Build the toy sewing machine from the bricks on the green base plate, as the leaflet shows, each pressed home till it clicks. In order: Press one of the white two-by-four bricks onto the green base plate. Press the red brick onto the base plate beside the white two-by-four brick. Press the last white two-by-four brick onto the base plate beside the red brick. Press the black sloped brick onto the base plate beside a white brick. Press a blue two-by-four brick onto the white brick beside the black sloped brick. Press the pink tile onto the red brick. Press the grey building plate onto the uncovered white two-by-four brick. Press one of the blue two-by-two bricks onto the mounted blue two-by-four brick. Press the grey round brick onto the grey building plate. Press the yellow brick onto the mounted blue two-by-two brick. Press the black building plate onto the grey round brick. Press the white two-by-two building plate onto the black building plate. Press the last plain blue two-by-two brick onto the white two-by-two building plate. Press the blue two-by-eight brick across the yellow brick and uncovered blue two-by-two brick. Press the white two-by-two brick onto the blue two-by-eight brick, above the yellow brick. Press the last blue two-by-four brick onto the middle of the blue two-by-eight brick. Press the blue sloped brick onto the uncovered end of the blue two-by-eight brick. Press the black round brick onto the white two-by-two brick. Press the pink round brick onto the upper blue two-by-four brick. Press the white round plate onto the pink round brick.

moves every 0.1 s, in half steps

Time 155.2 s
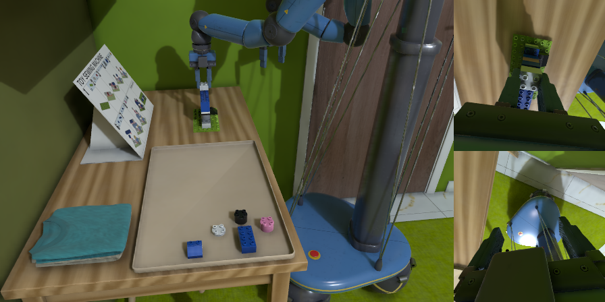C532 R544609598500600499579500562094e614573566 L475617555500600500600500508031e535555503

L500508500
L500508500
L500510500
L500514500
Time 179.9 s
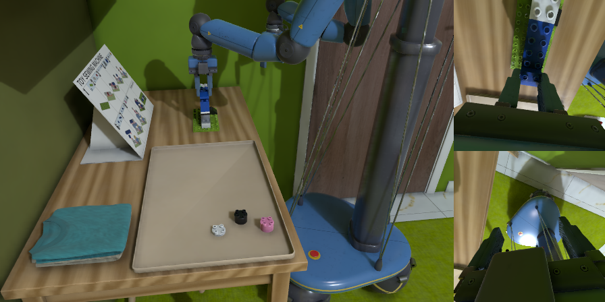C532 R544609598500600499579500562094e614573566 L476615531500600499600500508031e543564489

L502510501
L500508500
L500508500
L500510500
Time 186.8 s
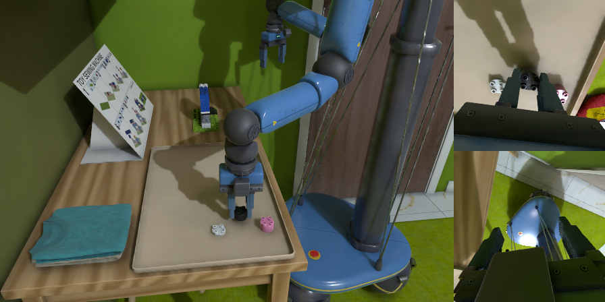C532 R544609598500600499579500562094e614573566 L503639402500600500600500502030e563572454

L496438529
L490446559
L485462585500498500500
L482476597
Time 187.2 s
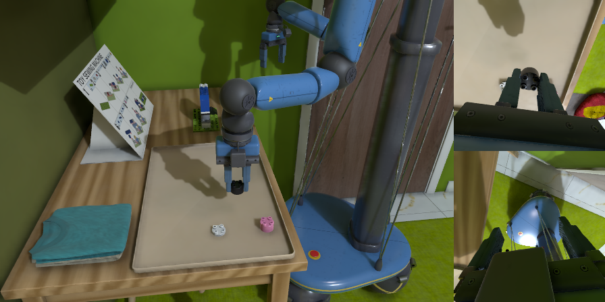C532 R544609598500600499579500562094e614573566 L501627414500600499600500502030e567573460

L482482601
L482484601
L482486601502498501500
L482486601
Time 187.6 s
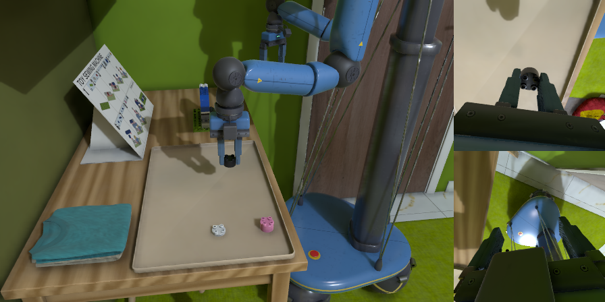C532 R544609598500600499579500562094e614573566 L497622436500600499600500503030e571573465

L482484601
L480484600501498498500
L480486600
L479484602502498501500
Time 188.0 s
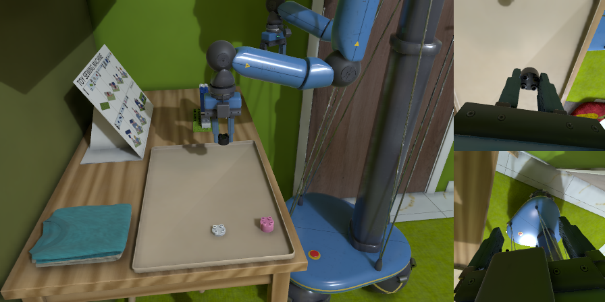C532 R544609598500600499579500562094e614573566 L493618457500600499600500504030e571573466

L481484603
L482484601
L482484601
L479484602502498501500
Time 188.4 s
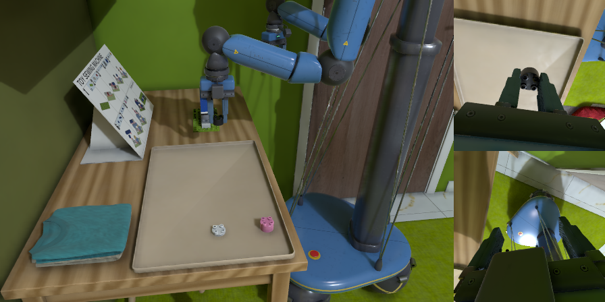C532 R544609598500600499579500562094e614573566 L489614480500600499600501505030e567573468

L479486602
L480484600501498498500
L482484601
L481486603
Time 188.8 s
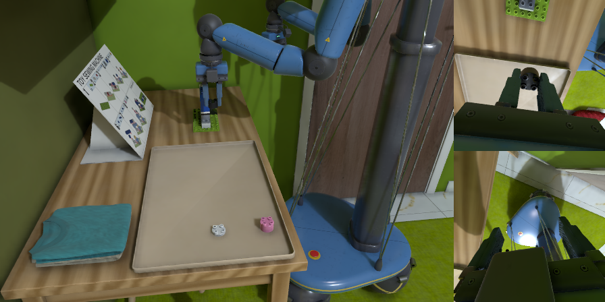C532 R544609598500600499579500562094e614573566 L485610502500600499600500506030e557571474

L482488601502498501500
L480492600
L480498600
L481500603
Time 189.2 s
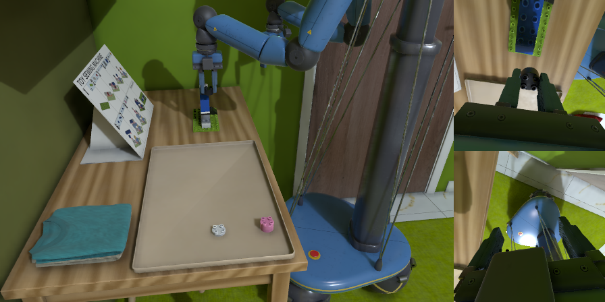C532 R544609598500600499579500562094e614573566 L481608524500600499600500507030e548567484

L482500601502498501500
L481502599
L483502593
L486504577500498500500
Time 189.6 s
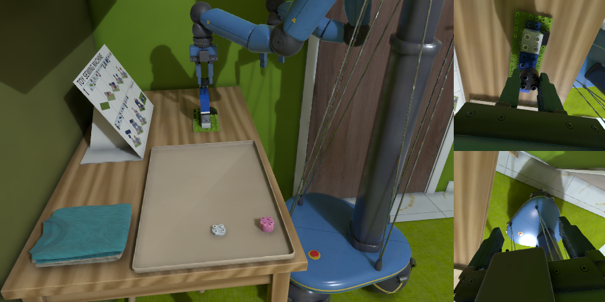C532 R544609598500600499579500562094e614573566 L477608546500600500600500508030e539560497

L490506559
L492510538
L496512520
hold
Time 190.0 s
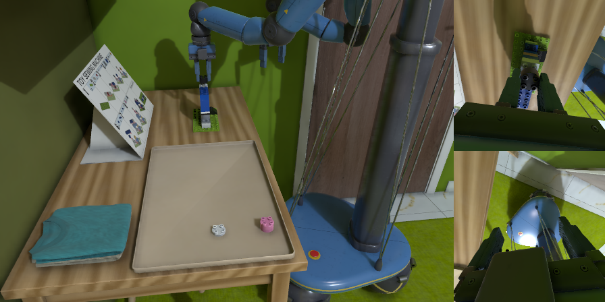C532 R544609598500600499579500562094e614573566 L475610555500600499600500509030e535555503

hold
L500502500
hold
hold
L500506500500502500500
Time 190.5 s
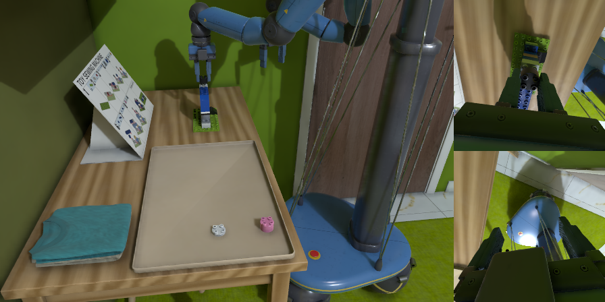C532 R544609598500600499579500562094e614573566 L475610555500600500600500509030e535555503

L498510499500504500500
L498512499
L500510500
L500508500
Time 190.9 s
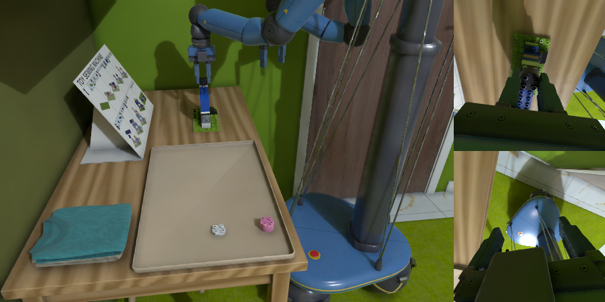C532 R544609598500600499579500562094e614573566 L475612555500600500600500507030e535555503

L500508500
L500510500
L500514500
L500518500
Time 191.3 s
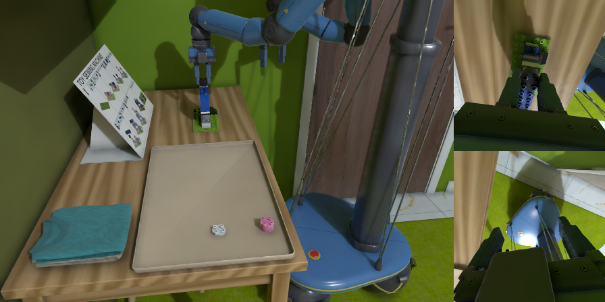C532 R544609598500600499579500562094e614573566 L475613555500600500600500507030e535555503

L500522500
L500520500
hold
hold
L500510500
